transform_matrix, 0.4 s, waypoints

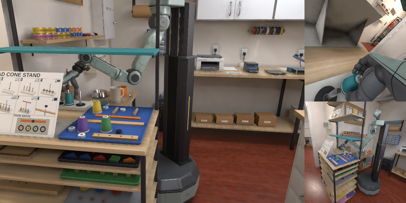R 709 -75 926, 1 4 -100, 99 -13 1, 56, tips 20 18 149, 31 94 151, 9 93 150, -13 48 78. Base. Camera 1096 1293 1327, -57 -76 -31, -80 60 0
matrix: 0.125 0.992 0.011 0.709 0.991 -0.125 0.039 -0.075 0.040 0.006 -0.999 0.926; gripper: 0.056; thumb: 0.020 0.018 0.149; index: 0.031 0.094 0.151; middle: 0.009 0.093 0.150; ring: -0.013 0.048 0.078
base: 0.000 0.000 0.000

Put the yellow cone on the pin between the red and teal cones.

matrix: 0.112 0.994 0.011 0.709 0.993 -0.112 0.039 -0.075 0.040 0.006 -0.999 0.941; gripper: 0.055; thumb: 0.020 0.019 0.149; middle: 0.008 0.093 0.150; ring: -0.013 0.048 0.080
